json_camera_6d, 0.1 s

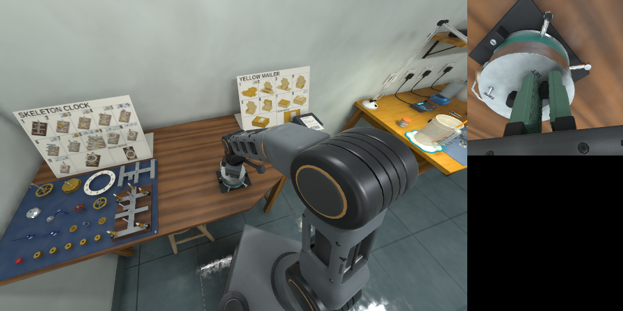R 6 74 648, 0 61 79, -23 77 -59, 12. Base. Head 17 52. Camera 643, 0 -61 -79
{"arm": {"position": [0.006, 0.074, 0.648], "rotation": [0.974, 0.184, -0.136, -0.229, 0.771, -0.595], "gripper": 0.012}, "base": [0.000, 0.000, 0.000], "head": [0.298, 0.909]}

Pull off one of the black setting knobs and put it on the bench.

{"arm": {"position": [0.005, 0.067, 0.640], "rotation": [0.974, 0.184, -0.136, -0.228, 0.771, -0.595], "gripper": 0.000}, "base": [0.000, 0.000, 0.000], "head": [0.297, 0.909]}
